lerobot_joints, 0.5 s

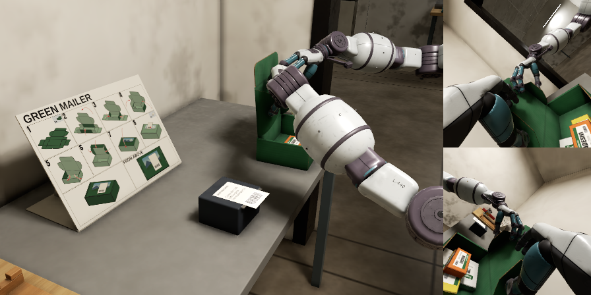R joints 75 48 -47 103 100 -33 -48, 790 -86 198, 43 48 -77, 24 76 61, 73, tips 21 11 153, 30 104 155, 6 104 154. L joints 64 32 -26 100 89 -52 -51, 797 63 197, 40 -51 -76, -18 77 -61, 72, tips 22 -11 153, 30 -104 155, 6 -104 154. Torso joints 431. Base. Camera 478 1266 596, 34 -84 -42, -93 -38 0
{"right_j1.pos": 74.9, "right_j2.pos": 48.2, "right_j3.pos": -47.4, "right_j4.pos": 102.7, "right_j5.pos": 99.8, "right_j6.pos": -32.8, "right_j7.pos": -48.0, "right_grip.pos": 61, "right_thumb_x.pos": 21.5, "right_thumb_y.pos": 11.1, "right_thumb_z.pos": 152.9, "right_index_x.pos": 30.1, "right_index_y.pos": 103.9, "right_index_z.pos": 154.7, "right_middle_x.pos": 5.9, "right_middle_y.pos": 104.1, "right_middle_z.pos": 154.2, "left_j1.pos": 64.3, "left_j2.pos": 32.5, "left_j3.pos": -25.7, "left_j4.pos": 99.5, "left_j5.pos": 89.0, "left_j6.pos": -52.4, "left_j7.pos": -51.5, "left_grip.pos": 61, "left_thumb_x.pos": 21.9, "left_thumb_y.pos": -11.4, "left_thumb_z.pos": 153.1, "left_index_x.pos": 29.7, "left_index_y.pos": -104.2, "left_index_z.pos": 154.8, "left_middle_x.pos": 6.0, "left_middle_y.pos": -104.3, "left_middle_z.pos": 154.1, "t1.pos": 431.3, "forward.pos": 0.0, "left.pos": 0.0, "turn_left.pos": 0.0}

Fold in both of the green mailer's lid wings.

{"right_j1.pos": 74.4, "right_j2.pos": 48.3, "right_j3.pos": -45.4, "right_j4.pos": 100.8, "right_j5.pos": 104.6, "right_j6.pos": -37.1, "right_j7.pos": -54.0, "right_grip.pos": 61, "right_thumb_x.pos": 22.3, "right_thumb_y.pos": 11.1, "right_thumb_z.pos": 153.9, "right_index_x.pos": 30.3, "right_index_y.pos": 103.4, "right_index_z.pos": 154.7, "right_middle_x.pos": 5.9, "right_middle_y.pos": 104.0, "right_middle_z.pos": 154.2, "left_j1.pos": 65.1, "left_j2.pos": 32.9, "left_j3.pos": -24.9, "left_j4.pos": 96.9, "left_j5.pos": 93.3, "left_j6.pos": -55.8, "left_j7.pos": -56.2, "left_grip.pos": 61, "left_thumb_x.pos": 21.5, "left_thumb_y.pos": -11.7, "left_thumb_z.pos": 153.2, "left_index_x.pos": 29.6, "left_index_y.pos": -104.4, "left_index_z.pos": 154.8, "left_middle_x.pos": 6.0, "left_middle_y.pos": -104.2, "left_middle_z.pos": 154.2, "t1.pos": 431.3, "forward.pos": 0.0, "left.pos": 0.1, "turn_left.pos": 0.0}
